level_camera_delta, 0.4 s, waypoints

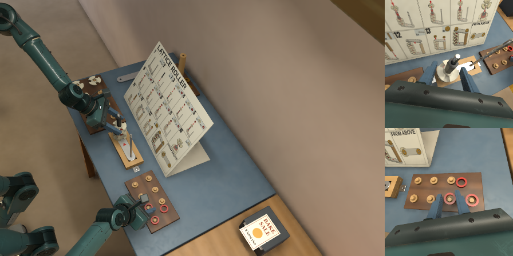R -1 1096 450, 50 70 50, 71 0 -71, 30. L -132 1030 733, 71 71 1, 1 1 -100, 55. Base. Camera 1131, 11 81 58, 99 -13 0

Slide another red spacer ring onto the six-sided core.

R500493500500499500470 L492499500499501500507 B501500500
